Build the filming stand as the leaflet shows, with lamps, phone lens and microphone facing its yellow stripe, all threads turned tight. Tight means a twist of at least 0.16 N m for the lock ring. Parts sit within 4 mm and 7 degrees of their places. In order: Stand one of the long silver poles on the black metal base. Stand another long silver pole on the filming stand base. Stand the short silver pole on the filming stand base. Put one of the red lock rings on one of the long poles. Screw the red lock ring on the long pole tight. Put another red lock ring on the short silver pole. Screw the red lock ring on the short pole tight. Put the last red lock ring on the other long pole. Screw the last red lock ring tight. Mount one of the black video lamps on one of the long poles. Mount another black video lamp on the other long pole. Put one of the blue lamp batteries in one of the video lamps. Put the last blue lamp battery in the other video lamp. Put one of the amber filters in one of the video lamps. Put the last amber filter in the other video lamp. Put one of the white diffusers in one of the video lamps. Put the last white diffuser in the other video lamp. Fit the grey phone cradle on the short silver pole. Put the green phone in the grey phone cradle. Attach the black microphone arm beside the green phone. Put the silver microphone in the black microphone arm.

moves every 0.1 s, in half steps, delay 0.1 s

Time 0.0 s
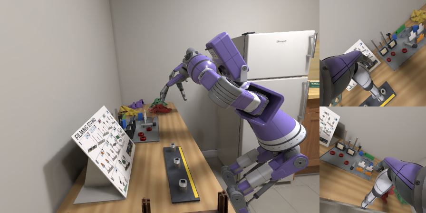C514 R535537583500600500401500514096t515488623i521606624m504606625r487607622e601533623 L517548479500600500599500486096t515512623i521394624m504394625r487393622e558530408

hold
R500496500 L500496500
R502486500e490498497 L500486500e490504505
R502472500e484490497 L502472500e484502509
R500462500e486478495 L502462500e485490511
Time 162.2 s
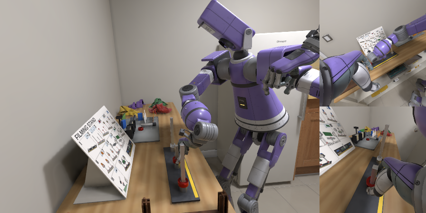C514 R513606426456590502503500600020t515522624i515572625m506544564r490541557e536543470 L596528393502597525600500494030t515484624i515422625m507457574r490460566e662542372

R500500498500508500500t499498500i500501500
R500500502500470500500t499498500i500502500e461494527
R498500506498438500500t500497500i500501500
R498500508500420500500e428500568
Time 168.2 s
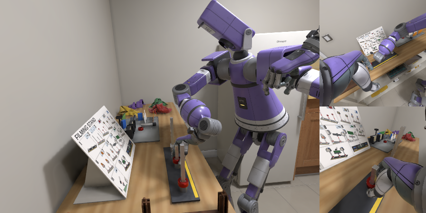C514 R513606426461590478451500587027t512518624i515576626m507543566r490541559e527543479 L596528393501597525600500494030t515484624i515422625m507457574r490460566e662542372

R494500506500390500500t502500500m500500506r500499506
R498502506500400498500r500500504
R496498504500408498500t501503500i500496499m499500503r500500503
R496498502500426500500t501505500i500495499
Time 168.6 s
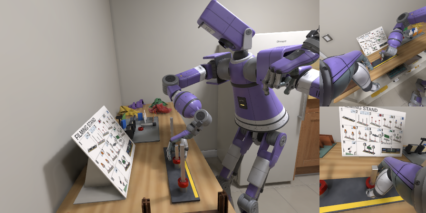C514 R513606426487590458404500528027t514517624i515576626m507543573r490540565e514532496 L596528393501597525600500494030t515484624i515422625m507457574r490460566e662542372

R496498502500446500500t501501500i500498500
R496500500500470500500t501507499i501494499m500500499r500500499
R496500498500490498500t501517497i502484497m500500497r500500497
R498500498t502527492i503474492
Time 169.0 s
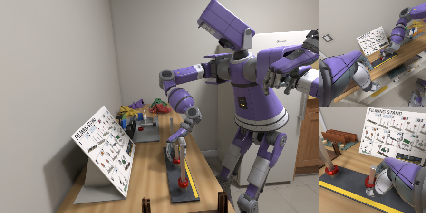C514 R513606427502590456400499495022t515521624i516571625m506543573r490540565e509525507 L596528393502597525600500494030t515484624i515422625m507457574r490460566e662542372

Rt502526492m500500497r500500497
R498500500500504500500t502524494i502479494m501500497r500500497e502496492
R500500500500520500500t502520495i502481495m501500497
R502500498500542500500t502518496i502484496m500500497r500500497
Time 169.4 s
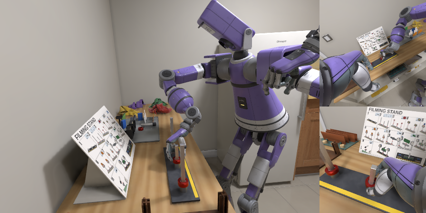C514 R513606427501590456400500497020t515521624i515569625m506543569r490540561e509525506 L596528393502597525600500494030t515484624i515422625m507457574r490460566e662542372

R504500498500564500500t502514498i502489498m500500497r500501497
R504500498500584500500t502510499i501493499m500500497
R506500494500600502500t502508499i501495499m500500497r500501498
R506502492500610502500t502506499i500498500m500501498r500501499
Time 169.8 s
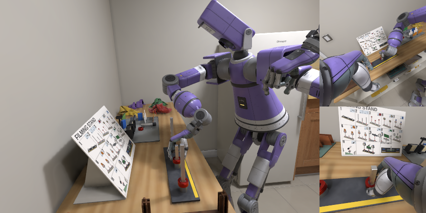C514 R513606427481590460411501545021t514520625i515569625m507543566r490541558e514531496 L596528393502597525600500494030t515484624i515422625m507457574r490460566e662542372

R506500490500614502500t503505499i500499500m500501500r500501500e575568415
R504502490500614500500m500501502r500500502
R506504494502606498500i500497499m500500503e579520415
R506502496502590500500t501503500m500500502
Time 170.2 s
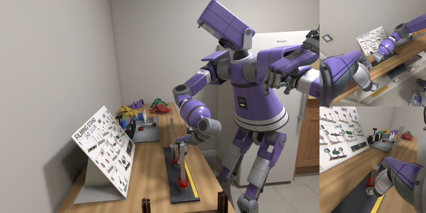C514 R513606426458590487472500596021t516521624i515572626m507544566r490542559e528544478 L596528393502597525600500494030t515484624i515422625m507457574r490460566e662542372

R504498494500572500500t499501500i500499500m500500499r500500499
R504500496500552500500t499499500i500500501m500500498
R500500498500510502500t499498500i500501500
R500500502500470502500t500497500i500501500
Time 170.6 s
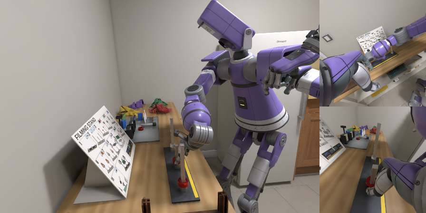C514 R513606426457590508518499598023t515521624i515573626m507544565r490542558e542543465 L596528393502597525600500494030t515484624i515422625m507457574r490460566e662542372

R496500506498438500500t500497500i500502499
R496500508498418500500i500502500
R496502508500404500500i500502500e427496580
R496500506500394500500m500500504r500499503e427472579
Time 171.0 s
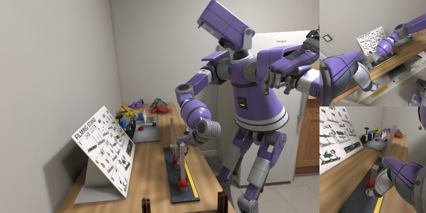C514 R513606426458589486469500595027t515518624i515575626m507544565r490542558e531543474 L596528393501597525600500494030t515484624i515422625m507457574r490460566e662542372

R496500506500390500500m500500506r500499505
R494498508502392500500m500500506r500499506
R496500506502398498500m500500505
R496500504500410498500i500496500m500500504r500500503
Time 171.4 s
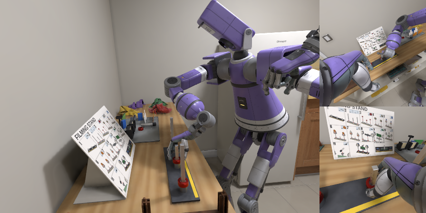C514 R512606426480590461410499544028t515517624i515576626m507544571r490540564e516534492 L596528393501597525600500494030t515484624i515422625m507457574r490460566e662542372

R496500502500426498500t500504500
R496498500500446500500t501513498i502487498m500500499r500500499
R498498498500470500500t502525495i503477494m500500497r500500497
Rt502528492i503474491
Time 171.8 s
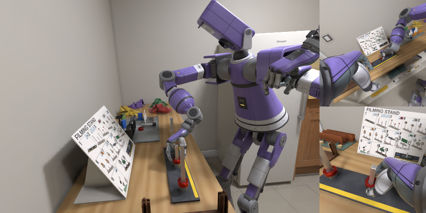C514 R513606427501590456400499497021t516521624i516570625m507544573r490540565e510526505 L596528393501597525600500494030t515484624i515422625m507457574r490460566e662542372

Rt500519495i502483495m500500497r500500497
Rt500513497i502488497m500500497r500500497
Rt500514497m500500497
R498500500498506500500t501521495i502482495m500500497r500501497e502498492
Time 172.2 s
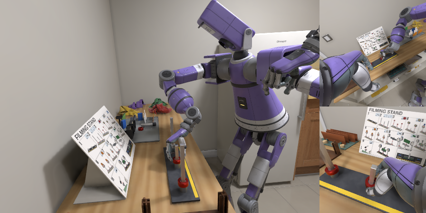C514 R513606427502590456400500495021t515521624i515570625m507544569r490540561e509525507 L596528393502597525600500494030t515484624i515422625m507457574r490460566e662542372

R500500500498514500500t501523494i502480494m500500497
R500500500500528500500t502525493i503478493m500500497r500501497
R502500500500540498500m500500497
R502500500500548500500t503524494i503479494r500501498
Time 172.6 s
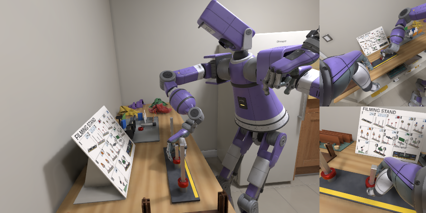C514 R513606427496590456400500509020t513522624i515569625m507544565r490542557e510526504 L596528393502597525600500494030t515484624i515422625m507457574r490460566e662542372

R502500498500548500500t504523494m500501498
R504500498502548500500
R504500500502546500500t507521495i502482495r500501499
R500500500500500500500t509519496i502483496
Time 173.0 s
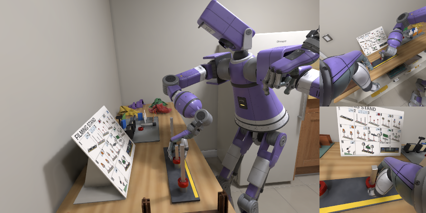C514 R513606426482590460409501542020t510522624i515570625m507545563r490542556e514532496 L596528393502597525600500494030t515484624i515422625m507457574r490460566e662542372

Ri502483495
hold
hold
hold
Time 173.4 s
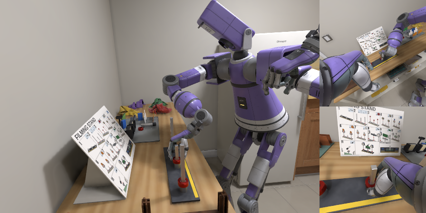C514 R513606427483590459408501539021t513522624i516569625m507545563r490543555e514532496 L596528393502597525600500494030t515484624i515422625m507457574r490460566e662542372

R500500498500502500500
R500500498500516500500i501485496
R502502496500528502500t507518496
R502502498502522502500i501486496
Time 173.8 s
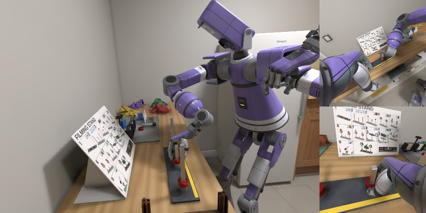C514 R513606427480590460411501545020t512522624i516569625m507545563r490543555e515533495 L596528393502597525600500494030t515484624i515422625m507457574r490460566e662542372

hold
Rt509518496i501485496
Rt509519496i501483496
R500500500500504500500t509520495i502483495
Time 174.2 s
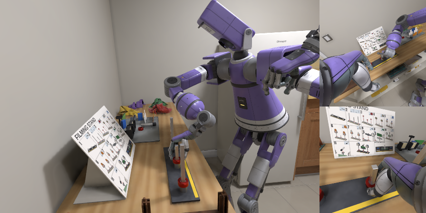C514 R513606426477590462414500551020t513522624i515570625m507545563r490543555e516534492 L596528393502597525600500494030t515484624i515422625m507457574r490460566e662542372

R502500498500512500500
R502502498500518500500t509519496i502484496
R500500500500514500500i501483496
R500500500t509521495i501481494
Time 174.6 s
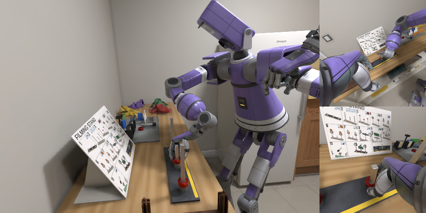C514 R513606426475590464418499557020t513522624i516570625m507545563r490543555e517535490 L596528393502597525600500494030t515484624i515422625m507457574r490460566e662542372

hold
Rt509519495i501482495
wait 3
R502502502
hold
hold
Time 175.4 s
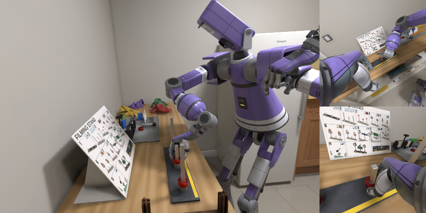C514 R513606426474590465418499558020t514522624i515570625m507545563r490543555e518536490 L596528393502597525600500494030t515484624i515422625m507457574r490460566e662542372

hold
Rt505510498i501491498
Rt499500500i500499500
Rt500499500i500501500
Rt500498500i500501500
Ri500502500
R500500498498502500500t500497500i500502500
Rt501496500i500505500m500499504r500498504
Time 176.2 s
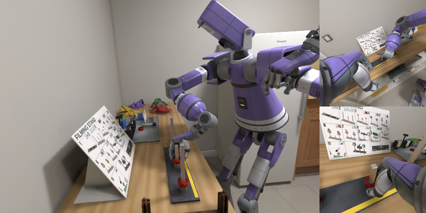C514 R514606427474590465419500558024t514520624i515573625m507545563r490543555e518536490 L596528393502597525600500494030t515484624i515422625m507457574r490460566e662542372

Rm500498507r500497506
Rm500498507r500497507
Rm500500506r500499506
Rm500501504r500500505
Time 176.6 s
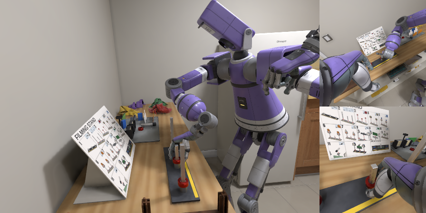C514 R514606426474590464419500559029t515516624i515578625m507543570r490540562e518536490 L596528393502597525600500494030t515484624i515422625m507457574r490460566e662542372

Rm500501503
hold
hold
R504486506
R508470512
